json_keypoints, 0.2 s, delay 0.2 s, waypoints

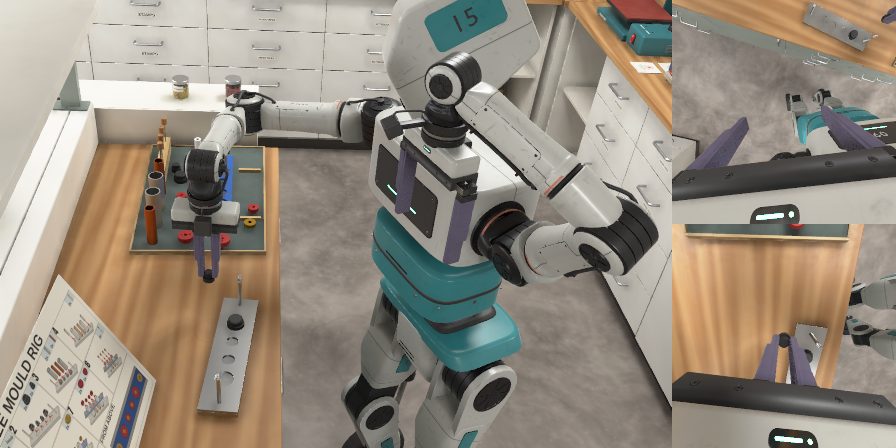R 463 -211 110, 0 0 -100, -86 51 0, 17. L 252 215 455, 0 0 -100, 0 -100 0, 128. Base. Camera 870 970 1169, -41 -69 -60, -88 47 7
{"right": {"points": [463.1, -210.9, 230.5, 478.7, -220.5, 110.4, 446.4, -201.5, 110.5]}, "left": {"points": [252.1, 215.2, 574.7, 252.2, 141.1, 454.7, 252.1, 289.1, 454.6]}, "base": [0.0, 0.0, 0.000]}

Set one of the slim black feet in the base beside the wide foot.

{"right": {"points": [465.6, -116.7, 206.5, 474.8, -121.2, 86.5, 457.4, -111.1, 86.5]}, "left": {"points": [252.6, 215.2, 574.5, 252.7, 141.0, 454.6, 252.6, 289.0, 454.3]}}
